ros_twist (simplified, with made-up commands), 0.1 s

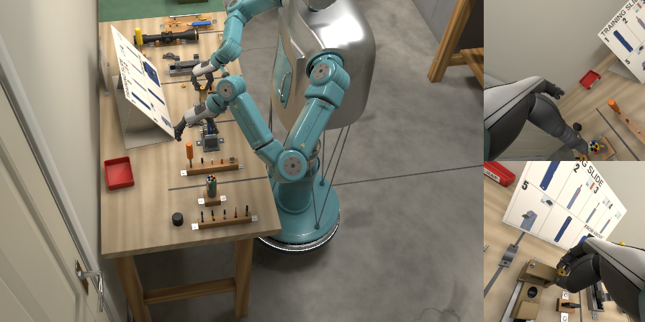R 394 -167 919, 0 0 -100, 94 -33 0, 11, tips 15 34 123, 23 60 125, 6 60 124. L 456 258 1133, 0 0 -100, -100 0 0, 96, tips 15 12 123, 21 -106 124, 4 -106 125. Base. Camera 530 1354 2375, -12 -61 -78, -99 17 2

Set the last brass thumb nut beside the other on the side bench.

right_twist: {linear: {x: 0.000, y: 0.000, z: 0.000}, angular: {x: 0.00, y: 0.00, z: 0.44}}
right_gripper: {position: 0.000}
right_thumb: {thumb_x: -0.001, thumb_y: -0.018, thumb_z: 0.010}
right_index: {index_x: 0.000, index_y: 0.000, index_z: 0.000}
right_middle: {middle_x: 0.000, middle_y: 0.000, middle_z: 0.000}
left_twist: {linear: {x: 0.000, y: 0.000, z: 0.000}, angular: {x: 0.00, y: 0.00, z: 0.00}}
left_gripper: {position: 0.096}
left_thumb: {thumb_x: 0.000, thumb_y: 0.000, thumb_z: 0.000}
left_index: {index_x: 0.000, index_y: 0.000, index_z: 0.000}
left_middle: {middle_x: 0.000, middle_y: 0.000, middle_z: 0.000}
cmd_vel: {linear: {x: 0.000, y: 0.000}, angular: {z: 0.00}}
